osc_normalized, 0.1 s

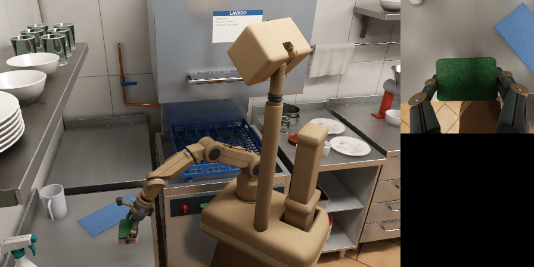R 311 436 110, 34 32 -88, 68 -74 0, 86, tips 0 -52 122, 10 49 123, -10 49 123. Camera -407 1038 974, 50 -73 -47, -82 -57 0

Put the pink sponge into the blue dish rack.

[0.054, -0.126, 0.014, -0.008, 0.010, -0.081, -0.35, 0.000, 0.000, 0.000, 0.000, 0.000, 0.000, 0.000, 0.000, 0.000]
